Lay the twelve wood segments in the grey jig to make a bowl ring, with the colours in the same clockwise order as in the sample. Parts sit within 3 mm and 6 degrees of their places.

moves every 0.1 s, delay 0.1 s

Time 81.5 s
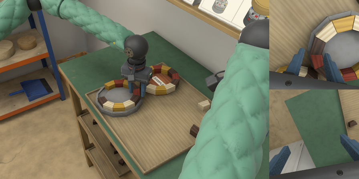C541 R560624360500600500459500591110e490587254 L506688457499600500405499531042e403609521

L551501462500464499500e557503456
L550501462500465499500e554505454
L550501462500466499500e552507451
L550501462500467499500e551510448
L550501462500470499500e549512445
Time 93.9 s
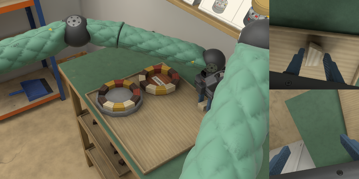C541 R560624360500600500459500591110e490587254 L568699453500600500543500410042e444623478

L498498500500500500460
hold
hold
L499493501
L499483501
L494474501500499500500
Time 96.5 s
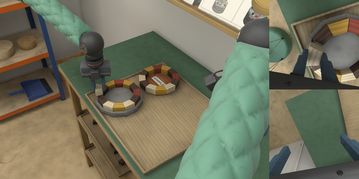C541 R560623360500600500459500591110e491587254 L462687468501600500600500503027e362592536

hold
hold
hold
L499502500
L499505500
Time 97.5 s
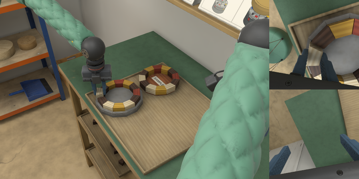C541 R560624360500600500459500591110e491587254 L462692468500600500600500503027e364594536

L500506500
L499506500
L499505500
hold
hold
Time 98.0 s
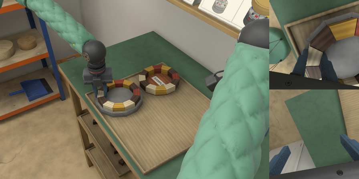C541 R560623360500600500459500591110e491587254 L463695468500600500600500503027e365596536

hold
hold
L499499500500500500515
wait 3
L499497500
L499488500
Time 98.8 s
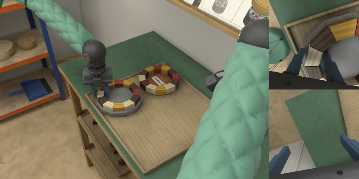C541 R560624360500600500459500591110e491587254 L463695468500600500600500503042e365596536

L498476501e499491497
L495458507e488485498
L490445516e476485501
L483446532e464493506
L477455545e456502509
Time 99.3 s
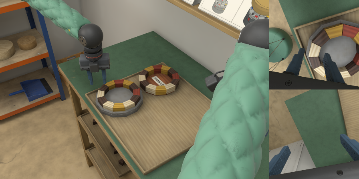C541 R560623360500600500459500591110e491587254 L460675474501600500600499503042e353590537

L473464554e454509510
L473470553e457512509
L479477542e470508505
L486485527e483507503
L493492513e497503501
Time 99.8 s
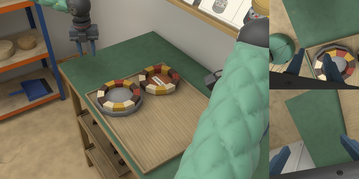C541 R559623360500600500459500591110e491587254 L449661498501600499600499503042e331594542

L498497503
hold
hold
hold
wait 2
L500498498
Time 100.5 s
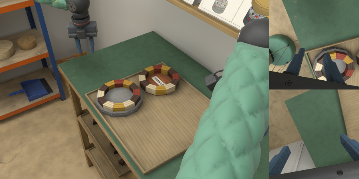C541 R560623360500600500459500591110e491587254 L449661499500600500600500503042e330595542

hold
hold
hold
hold
hold
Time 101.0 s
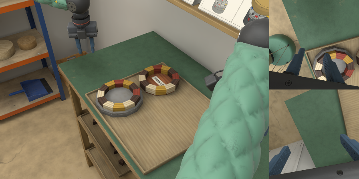C541 R560623360500600500459500591110e491587254 L449661498500600500600500503042e330594542

hold
hold
hold
hold
hold
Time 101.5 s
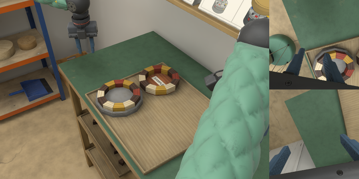C541 R560623360500600500459500591110e491587254 L449661498500600500600500503042e330594542

done
